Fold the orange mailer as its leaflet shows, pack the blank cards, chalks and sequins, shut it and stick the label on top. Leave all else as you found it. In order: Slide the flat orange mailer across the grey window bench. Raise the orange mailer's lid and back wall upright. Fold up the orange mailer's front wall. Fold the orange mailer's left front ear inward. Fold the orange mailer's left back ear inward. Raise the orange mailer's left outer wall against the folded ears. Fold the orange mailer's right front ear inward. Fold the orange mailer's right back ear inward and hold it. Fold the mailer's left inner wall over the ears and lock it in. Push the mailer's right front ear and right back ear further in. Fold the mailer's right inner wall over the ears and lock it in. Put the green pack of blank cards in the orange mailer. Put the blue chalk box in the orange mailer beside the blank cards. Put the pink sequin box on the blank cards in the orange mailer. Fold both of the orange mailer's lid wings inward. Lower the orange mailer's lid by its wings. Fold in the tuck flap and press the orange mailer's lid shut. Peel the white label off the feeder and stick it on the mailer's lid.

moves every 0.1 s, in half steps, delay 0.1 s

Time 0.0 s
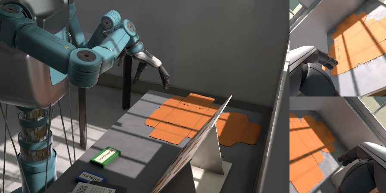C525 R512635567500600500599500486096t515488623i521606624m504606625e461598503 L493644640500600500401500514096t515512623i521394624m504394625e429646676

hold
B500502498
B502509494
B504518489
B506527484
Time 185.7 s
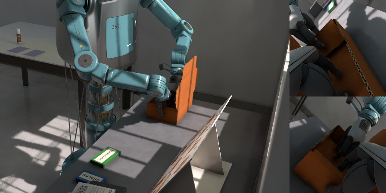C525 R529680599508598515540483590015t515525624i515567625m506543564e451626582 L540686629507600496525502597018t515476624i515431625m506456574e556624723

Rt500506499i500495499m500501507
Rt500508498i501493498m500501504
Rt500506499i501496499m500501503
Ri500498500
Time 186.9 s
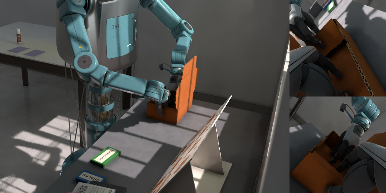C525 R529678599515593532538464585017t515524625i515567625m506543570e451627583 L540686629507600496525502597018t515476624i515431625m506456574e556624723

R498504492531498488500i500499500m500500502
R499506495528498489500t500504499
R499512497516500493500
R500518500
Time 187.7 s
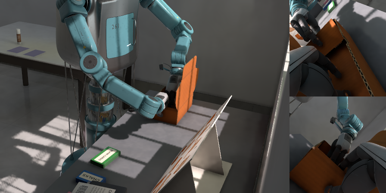C525 R529679598523585548534447578014t516526624i515566625m506545569e456627586 L540686629507600496525502597017t515476624i515431625m506456574e556624723

R500526507485500510500
R500526507488500509500m500498500
R500526504m500498500
Rt499504499i500498500
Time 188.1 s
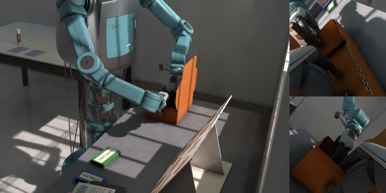C525 R529679598520590540536455582012t516527624i516563624m506546566e454628585 L540686629507600496525502597017t515476624i515431625m506456574e556624723

Rt499503499i500500501
Ri500501500m500498502
Rt499502500i500501500m500498503 Lt502499500
Rm500498504
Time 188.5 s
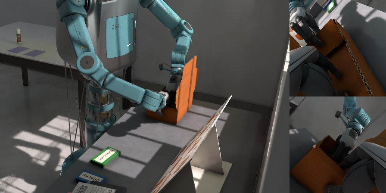C525 R529679598520590540536456582014t516526624i516564625m506546565e454628585 L540686629507600496525502597017t515476624i515431625m506456574e556624723

Rt499502500m500498505
R498526503
R498520503499500506500i499500500m500498506
R498506503496500507500t500502500
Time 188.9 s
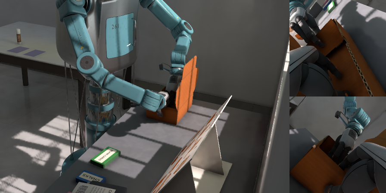C525 R529679598520590540536455582015t516526624i516565625m506545566e453628585 L540687629507600496525502597018t515476624i515431625m506456574e556625723

R498488503490500508500e485492486
R501470505484500511500t500501500e481486477
R503458507479500511500i501498500m500500502
R503462507480500509500 Lt501498501
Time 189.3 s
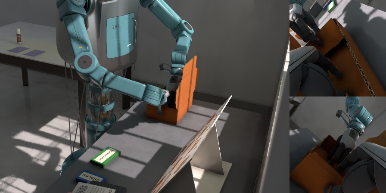C525 R529675599514594532538465586016t515524625i515567626m506543571e450626581 L540687629507600496525502597018t516477624i515431625m506456574e556625723

R503470502487500506500m500500501
R502484501493500503500
hold
hold
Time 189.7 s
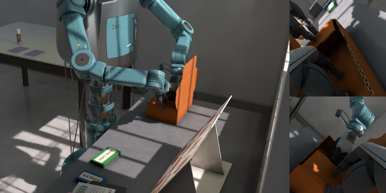C525 R529670599511597523539474588014t515525625i516566626m506543572e449624579 L540686629507600496525502597018t516476625i515431625m506456574e556624723

R503502502
R506500506
R505500508
R506500509 Lt501498499
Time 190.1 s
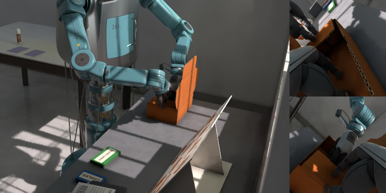C525 R529670600511597523539474588015t515525625i516566626m506543572e449624579 L540686629507600496525502597018t515476625i515431625m506456574e556624723

R505502510
R505502510
R505506510
R505508510
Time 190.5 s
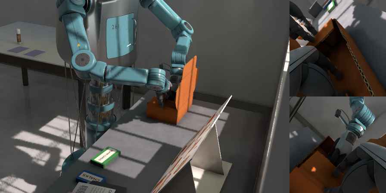C525 R529670601511597523540475588019t515520625i516565626m506543572e449624580 L540687629507600496525502597018t515477624i515431625m506456574e556624723

R505510510
R505512510
hold
Rt500512499i500497499 Lt501497501
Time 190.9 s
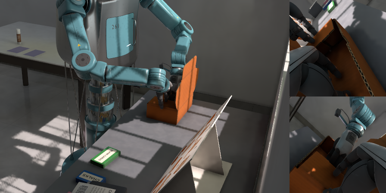C525 R530670601511597523540475588021t516518625i516565626m506543572e450624580 L540687629507600496525502597018t515477624i515431625m506456574e556624723

Rt500514498i500495498m500501498
Rt500515498m500500497
Ri500497499m500500497
Rm500500497
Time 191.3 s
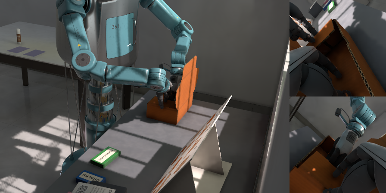C525 R530670601511597522540475588018t516519625i516561624m507543570e450624580 L540686629507600496525502597018t515477625i515431625m506456574e556624723

Rm500501499
hold
hold
R501508503498498503500 L501522503
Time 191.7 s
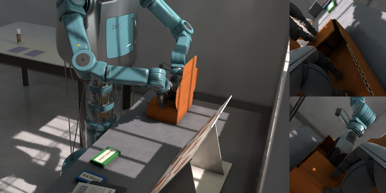C525 R530670601511597522540475588018t516519625i516560624m507544568e450624580 L540686629507600496525502597018t515477625i515431625m506456574e556624723

R498504496490500505500 Lt501497499
R499502495480500509500 L501524503t501496499
R501502498471500513500m500500499
R502504504467498515500t500508498
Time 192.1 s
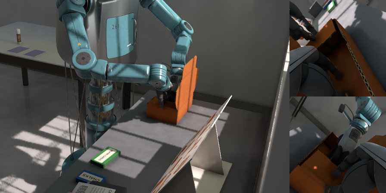C525 R529670600504600509541490591010t516527624i516560624m507544568e450622578 L540687629507600496525502597018t515477624i515431625m506456574e556625723

R503506507466498517500t500506499m500500498
R503508507465500516500t500503500i500501501m500500499 L501522503
R506510506466500514500t500502500i500502501
R505510508474500512500t500501500i500503501m500500502
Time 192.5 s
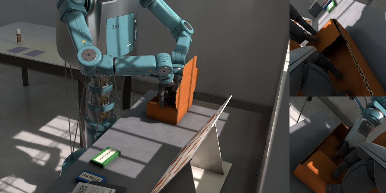C525 R529671600493599484540517590009t515529624i516561624m507544567e456619578 L540687629507600496525502597018t515477624i515431625m506456574e556624723

R506508509483500508500m500499503
R506506509491500504500t500501500
R506506509i499502500m500500502 Lt501496501
R505506508t500503499m500500502
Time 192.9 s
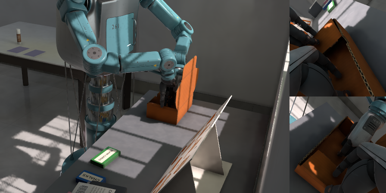C525 R530672601490596476539526588014t515525625i516563625m507543570e459618580 L540687629507600496525502597018t515477624i515431625m506456574e556624723

R505506508
R505506508t500505499m499500502
R505508508
hold
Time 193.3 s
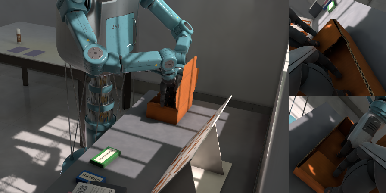C525 R530672603490596475540527588018t515521625i515564625m506543572e459619580 L540686629507600496525502597018t515477625i515431625m506456574e556624723

Rm500500501
Lt501496499
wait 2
R504508505
R505512508
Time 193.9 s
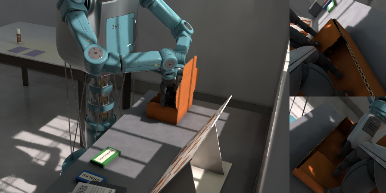C525 R530672603489596475540527588019t515520625i515564625m506543573e460619580 L540687629507600496525502597018t515477624i515431625m506456574e556624723

R505514510
R505514510t500511498i500499500
R505516508504500500500t501516498i501496500m500500498
R504518505507500500500t501518497i501495499m500500497
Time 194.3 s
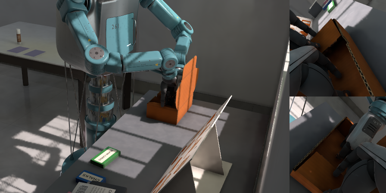C525 R531672604489596475540527588022t515516625i515563625m506543572e461619581 L540687629507600496525502597018t515476624i515431625m506456574e556624723

R501518503508500498500
R501518503508498498500m500501498
Rt500512499i499508501m500499503
Rt500511499
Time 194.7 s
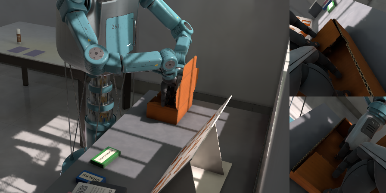C525 R531672604490597477540525588019t515518625i516561624m506543570e460619581 L540687629507600496525502597018t515476624i515431625m506456574e556624723

Rt500513499i499509502 Lt501496500
Rt500516498i499505501m500501502
Rt500518498
Rt500520497
R497514493511500497500t500521496
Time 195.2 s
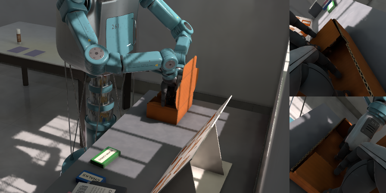C525 R531672605490597477540525588024t515517626i515570626m506543574e460619581 L540687629507600496525502597018t515476624i515431625m506456574e556624723

R492504486520500494500t500522496i500499500
R489498479528498489500t500523495
R491498480534498486500t501520495i500498500
R492498479539498486500i500498500
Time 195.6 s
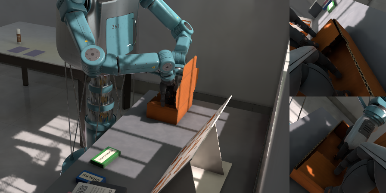C525 R530671602496599489541512590014t514528624i515570626m506543574e454620578 L540687629507600496525502597018t515477624i515431625m506456574e556624723

R491500476540500484500i500498500
R489502472538500483500t502510497i500498500
R486502468538500483500t502506498
R491502473529500487500t502501500i500498499
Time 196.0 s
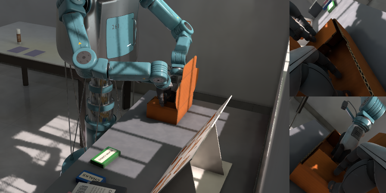C525 R528670598507599515540484590002t515539621i515568626m506543574e449623578 L540687629507600496525502597018t515476624i515431625m506456574e556624723

Rt501497501
Rt501494502
Rt500493502
R501502498500500500500t500492502i500501500 L501502498500500500500
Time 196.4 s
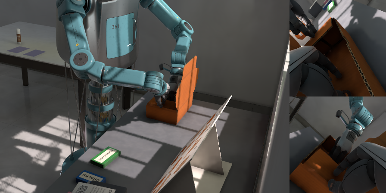C525 R527670596511596524539473588004t516536622i515566625m506543574e448623578 L540687629507600496525502597018t515476624i515431625m506456574e556624723

Rt499491502
Rt499491502 Lt501497501
Rt498491502i500501501 Lt500501500
Lt500502500
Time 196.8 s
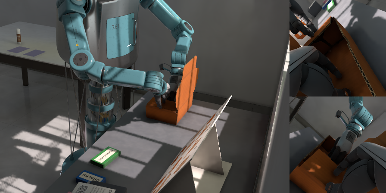C525 R527669595511596524539473588012t516529624i515567625m506543574e448623578 L540686629507600497525501597015t516473625i515431625m506456574e556624723

Rt498495501i499501501
Ri499501500 Lt500503500
Rt497497500
R500510493509500496500t497498500 L502502501t500503500
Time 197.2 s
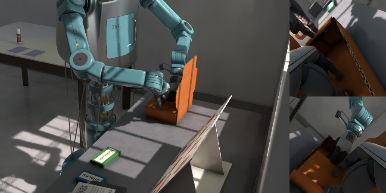C525 R527669595511596524539473588017t516524625i515568626m506543574e448623578 L540686629507600496525502597016t515474624i515431625m506456574e556625723

R494516482525500490500t497499500
R491518473534500486500t498501500
R489518472537500485500 Lt500502500
R490518478534500486500t499502500
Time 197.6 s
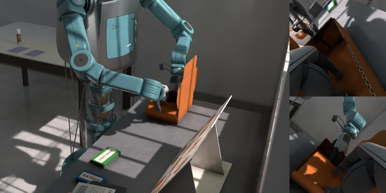C525 R526670592518590540537456582017t514523625i515568626m506543574e450624580 L540687629507600496525502597019t515478624i515431625m506456574e556624723

R493518481533500485500 Lt501500501
R495516490528500489500t500502500
R497510498516500493500
Rt501501500i501499500 Lt501497500
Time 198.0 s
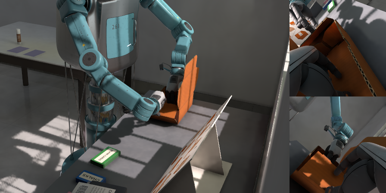C525 R524672589526577558532436570015t513525624i515568626m506543574e460622583 L540686629507600496525502597021t515479625i515431625m506456574e556624723

hold
Rt502501500 Lt501496499
hold
R501504498499504495500 L500510500t500496499
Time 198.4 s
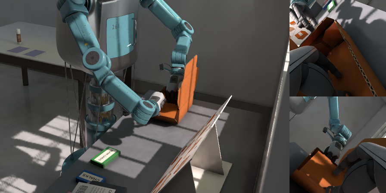C525 R524672589527577558531436570014t514526624i516568626m506543574e460622583 L540686629507600496525502597019t515477625i515431625m506456574e556624723

R501502491496512488500t502500500i499499499 L500518500
R497506486496520484500t502500500 L501520503
R495510485499522483500 L501520503t500496500
R498516496503516488500t500499500i500501500
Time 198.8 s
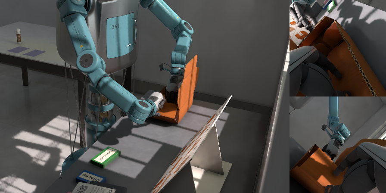C525 R524673587539575553533435568013t516527624i515566625m506543574e450627583 L540687629507600496525502597018t515477624i515431625m506456574e556624723

R504520512t499499500
R514514527503494502500
R520502536504486509500i500500501
R524494541502482515500 Lt501496500
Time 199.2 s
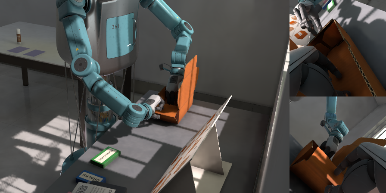C525 R526675590542573554532432566015t515526624i515568625m506543574e452628585 L540687629507600497525501597018t515477624i515431625m506456574e556624722

R522494541499482518500
R519494535493484515500
R515498530490488513500 Lt501495500
R511506521484492511500t500501500
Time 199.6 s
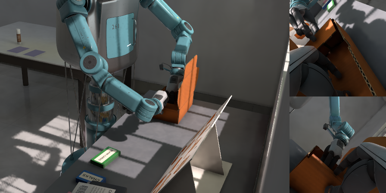C525 R529674598527578556531438572016t515525624i515569626m506543574e458627586 L540687629507600497525501597018t515477624i515431625m506456574e556624722

R508514514478496513500i500498499
R505520508477500512500e483500490
R504522505478500510500
R504520505481500507500t500502500
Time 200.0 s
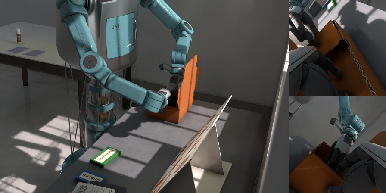C525 R530677600518588544534452581016t515525624i515568625m506543574e455626585 L540687629507600497525501597018t515477625i515431625m506456574e556624722

R503520502484500507500
R502518501491500504500i500498500
R502516501 Lt501495499
Rt500502500m500500503
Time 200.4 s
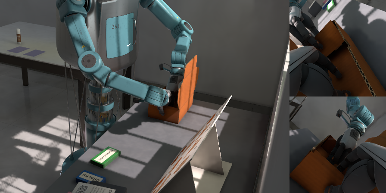C525 R530678601516592536535461585015t515525625i515567625m506544571e454626584 L540687629507600497525501597018t515477625i515431625m506456574e556624722

hold
Rm499500504
R501516498499500502500t501513497i502489497m500500503
R499522497495500504500t503528491i504475491m500500499
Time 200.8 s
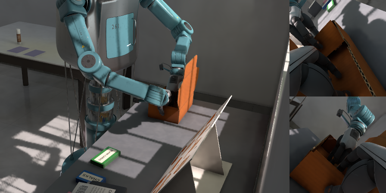C525 R530678601516592535535461585014t515526625i515566625m506544571e454626584 L540687629507600497525501597018t515477624i515431625m506456574e556624722

R500526496494500506500t504540482i506464482m500500497
R500526496493500508500t504538482m500500498 Lt502495500
R498526496493500508500t504537482i505472484m500500498
R498528496492500505500t504535483m500500498
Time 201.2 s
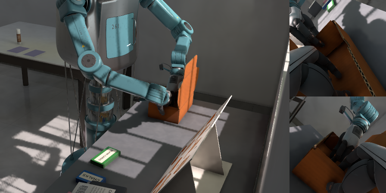C525 R530680600513595529536468588004t516533623i517557623m506547567e454626584 L540687629507600497525501597018t515476624i515431625m506456574e556624722

R498528496494500506500 Lt502495500
R498528496494500506500i505472485
R498528496494500506500
R496528495494502506500
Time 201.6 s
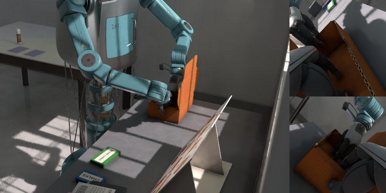C525 R530680599511596524536474589001t516535622i517555622m506548565e454625583 L540687629507600497525501597017t515476624i515431625m506456574e556624722

R496526495495502504500
R498526496497502505500
hold
R498526496501500503500
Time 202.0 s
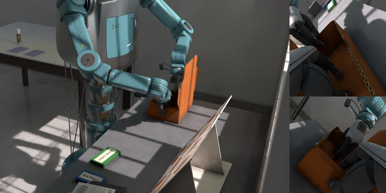C525 R530680599509597520537478590000t516536622i517554622m506548565e454625583 L540687629507600497525501597017t515476624i515431625m506456574e556624722

Lt503496500
hold
hold
R498526496497502505500
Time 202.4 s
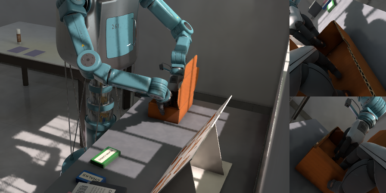C525 R530680599510598520537478590000t516536622i517554622m506548565e454625583 L540687629507600497525501597017t515476625i515431625m506456574e556624722

R498528499491502506500
R498528499489500507500
R498528499488500509500m500498500
R498530499488500509500 Lt503496499
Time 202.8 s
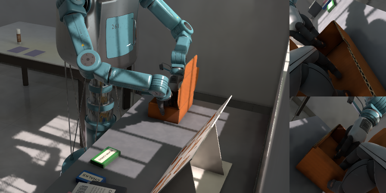C525 R530680599506599512538487592000t517536622i517553622m506547563e454624582 L540686629507600497525501597018t515476625i515431625m506456574e556624722

R498530499489500507500m500498500
R498532499489500507500
R498532499491500506500
R497532498
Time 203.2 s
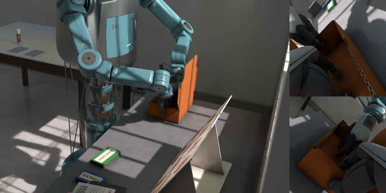C525 R530681599503600504538496592000t517536622i517553622m506546562e454624582 L540687629507600497525501597018t515476624i515431625m506456574e556624722

R497534498498500503500 Lt503496500
hold
hold
R496524495506500501500t503529486i504478488m500499501
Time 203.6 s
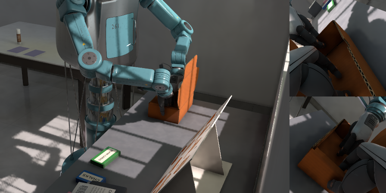C525 R530681599502600503539497592000t517536622i517553621m506546562e454624582 L540687629507600497525501597018t515476624i515431625m506456574e556624722

R496516495513500498500t502523490i503483492
R495514492519500495500t501520492i502487494
R495512492524500491500t501517494i501489496
R495512492528500489500t501515495i502490496
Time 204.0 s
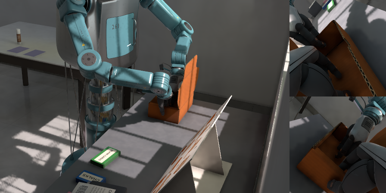C525 R530680599506599514538484591000t516536622i517554622m506545562e454625582 L540687629507600497525501597018t515476624i515431625m506456574e556624722

R496514491527500491500t501513495i502491496
R497520493519500495500t501512496
R498524496t501511497i501491496 Lt502496500
R498530496499502502500i501492497m500499500 Lt502496501
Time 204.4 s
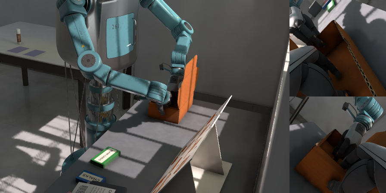C525 R530680599512596527536471588000t516536622i517555623m506546563e454626584 L540687629507600497525501597017t515476624i515431625m506456574e556624722

R497534498494500506500i501493497
R498536499490500508500t501511497
R498538499490502508500t500510497
R498536499493502508500
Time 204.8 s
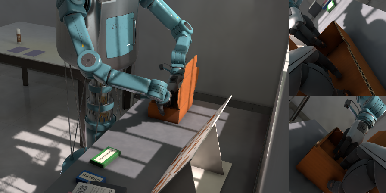C525 R530681599510597521537477590000t516536622i517556623m506547562e454625583 L540686629507600497525501597017t515476625i515431625m506456574e556624722

hold
Lt503496499
hold
Lt503497499
